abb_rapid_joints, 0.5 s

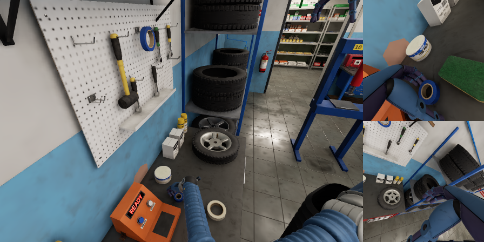R joints 162 8 -95 52 -62 110 -132, 437 53 993, 0 0 -100, 100 0 0, 116, tips 15 -27 139, 23 111 142, 6 111 142, -11 111 137. L joints -32 92 16 110 55 -54 63, 586 668 22, -5 -3 -100, -88 -47 6, 85, tips 15 12 143, 23 -89 142, 6 -88 141, -11 -97 138. Torso joints 399. Camera -11 925 1023, 76 -35 -54, -43 -90 -1
T_ROB_R: MoveAbsJ [162.2,7.5,-95.1,52.0,-62.1,109.9,-131.9], vmax, fine, tool0;
T_ROB_R: g_MoveTo 116.2;
T_ROB_R: Set_thumb [15.0,-27.0,138.7];
T_ROB_R: Set_index [23.0,110.7,142.2];
T_ROB_R: Set_middle [6.1,110.9,142.1];
T_ROB_R: Set_ring [-10.6,111.5,137.5];
T_ROB_L: MoveAbsJ [-31.9,91.5,16.5,109.6,55.0,-54.5,62.5], vmax, fine, tool0;
T_ROB_L: g_MoveTo 85.2;
T_ROB_L: Set_thumb [15.3,11.9,142.7];
T_ROB_L: Set_index [23.0,-88.6,142.2];
T_ROB_L: Set_middle [5.8,-88.1,141.4];
T_ROB_L: Set_ring [-10.6,-96.7,137.6];
Set_torso [398.9];

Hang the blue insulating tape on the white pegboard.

T_ROB_L: g_MoveTo 55.8;
T_ROB_L: Set_thumb [18.1,-14.6,148.7];
T_ROB_L: Set_index [23.0,-83.3,142.2];
T_ROB_L: Set_middle [5.8,-83.1,142.4];
T_ROB_L: Set_ring [-10.7,-97.3,137.6];
